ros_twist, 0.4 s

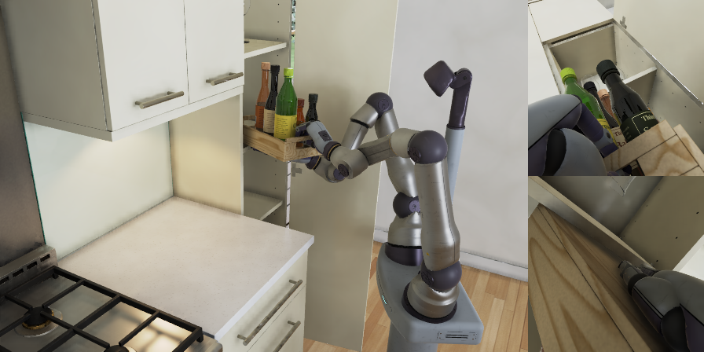R 490 -293 321, 40 -3 92, 92 -5 -40, 32, tips 56 117 80, 34 160 104, 5 170 110, -22 160 107. L 417 -193 327, 59 -70 -40, -27 30 -91, 0, tips 16 -41 136, 22 -49 136, 5 -47 133, -12 -48 131. Camera 475 1464 881, 4 -92 -39, -100 -5 1

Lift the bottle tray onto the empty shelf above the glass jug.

right_twist: {linear: {x: 0.005, y: -0.006, z: -0.051}, angular: {x: 0.00, y: 0.00, z: 0.00}}
right_gripper: {position: 0.030}
right_thumb: {thumb_x: 0.009, thumb_y: -0.003, thumb_z: 0.001}
right_index: {index_x: 0.001, index_y: -0.004, index_z: 0.003}
right_middle: {middle_x: 0.000, middle_y: -0.002, middle_z: 0.003}
right_ring: {ring_x: 0.000, ring_y: 0.003, ring_z: -0.003}
left_twist: {linear: {x: 0.005, y: -0.004, z: 0.006}, angular: {x: 0.00, y: 0.00, z: 0.00}}
left_gripper: {position: 0.000}
left_thumb: {thumb_x: 0.000, thumb_y: 0.000, thumb_z: 0.000}
left_index: {index_x: 0.000, index_y: 0.000, index_z: 0.000}
left_middle: {middle_x: 0.000, middle_y: 0.000, middle_z: 0.000}
left_ring: {ring_x: 0.000, ring_y: 0.000, ring_z: 0.000}
